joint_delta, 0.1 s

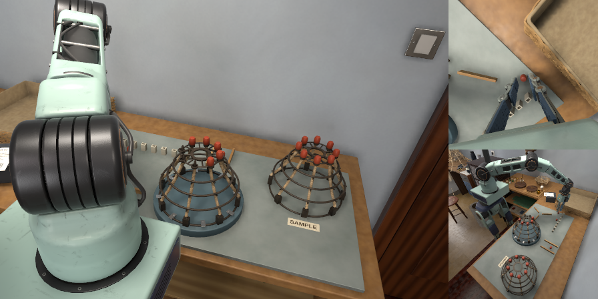R joints -30 74 11 51 -13 56 71, 574 376 63, 0 0 -100, 51 86 0, 29. Torso joints 423. Base. Camera -218 -219 686, 81 15 -57, 23 -97 8

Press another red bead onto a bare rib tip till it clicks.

R501499500503500498500500 B500500500
